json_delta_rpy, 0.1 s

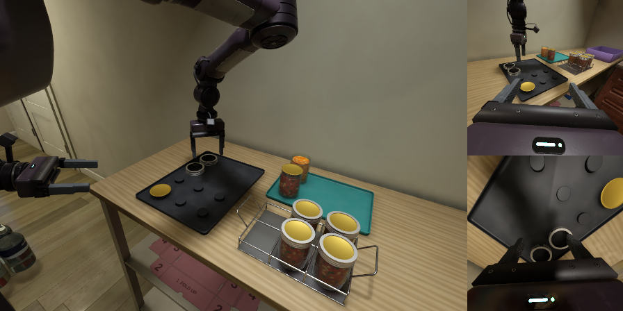R 430 -383 95, 0 1 -100, -9 100 1, 88. L 249 -62 155, 12 -98 -18, -99 -12 0, 100. Base. Camera -285 -307 476, 85 -20 -48, -22 -98 3

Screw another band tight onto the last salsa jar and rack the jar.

{"right": {"position": {"x": 10.6, "y": 15.5, "z": -7.8}, "rotation": {"roll": 0.0, "pitch": -0.1, "yaw": 1.4}}, "left": {"position": {"x": 0.2, "y": 0.3, "z": 0.0}}}
